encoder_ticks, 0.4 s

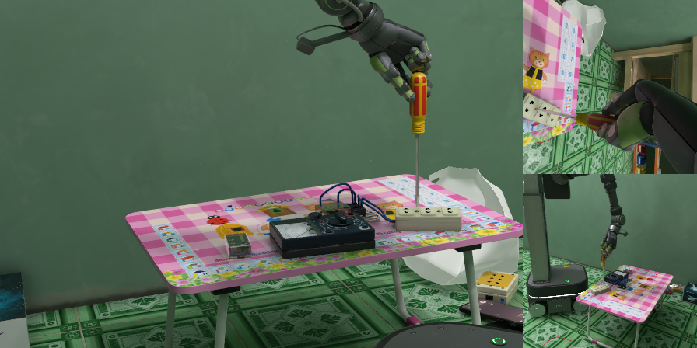R joints 109 33 -6 92 110 52 -68, 276 -417 520, -55 11 -83, -7 -99 -8, 16, tips 16 36 112, 25 66 113, 2 69 115, -12 46 59, -26 43 54. Torso joints 567. Camera -175 918 766, 47 -85 -26, -88 -47 -5
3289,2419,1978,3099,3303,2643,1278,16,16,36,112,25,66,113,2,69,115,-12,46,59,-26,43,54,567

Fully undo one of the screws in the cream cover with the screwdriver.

3277,2411,1980,3099,3287,2631,1282,1,23,69,94,23,50,108,5,48,105,-12,47,59,-25,43,54,567
